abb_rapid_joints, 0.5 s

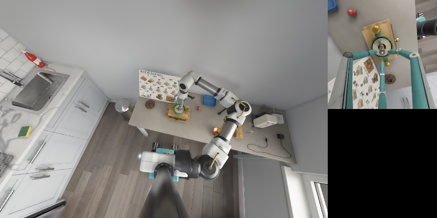R joints 92 37 -87 97 -87 95 114, 489 -92 210, -3 -1 -100, -59 81 1, 39, tips 0 -26 200, 22 13 199, -23 13 199. Torso joints 436. Base. Camera 42 -1 1078, 40 5 -91, 11 -99 0
MoveAbsJ [92.5,37.2,-87.5,97.4,-87.0,95.1,114.4], vmax, fine, tool0;
g_MoveTo 39.0;
Set_thumb [0.0,-26.2,199.6];
Set_index [22.1,12.7,199.1];
Set_middle [-22.7,12.8,199.4];
Set_torso [436.1];
Set_base [0.0,0.0,0.0];

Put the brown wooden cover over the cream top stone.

MoveAbsJ [91.3,19.7,-88.2,84.6,-88.8,93.3,118.9], vmax, fine, tool0;
g_MoveTo 64.1;
Set_thumb [0.0,-38.0,199.6];
Set_index [33.1,19.3,199.1];
Set_middle [-32.7,19.1,199.4];
Set_base [-0.1,0.0,0.0];
